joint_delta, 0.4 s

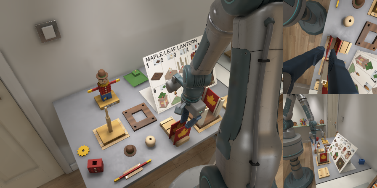R joints 34 23 138 0 19 63, 329 -202 157, 1 -1 -100, 99 -12 1, 17. Torso joints 262. Base. Camera 39 240 852, 54 -41 -73, -61 -79 -1

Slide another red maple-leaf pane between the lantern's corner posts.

R501525495501480497500 B500500500
